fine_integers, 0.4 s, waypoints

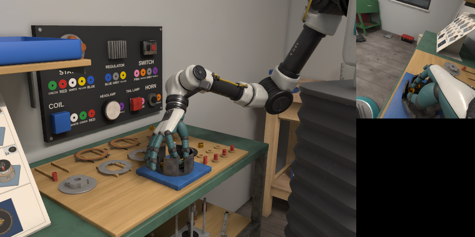R 417 -224 64, -20 34 -92, 86 50 0, 53, tips 20 30 125, 19 58 126, 4 139 114, -16 134 108, -35 118 91. Base. Camera 696 532 405, -32 -91 -27, -94 34 1
41735,-22418,6406,-13845,-24114,-2798,5333,1965,3011,12468,1911,5805,12583,370,13884,11422,-1597,13352,10817,-3451,11830,9123,0,0,0

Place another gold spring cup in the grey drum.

41700,-22472,5790,-13799,-24294,-3396,3876,2035,3723,12306,1916,5201,12406,374,13896,11414,-1602,13363,10808,-3445,11833,9119,-6,-7,-2
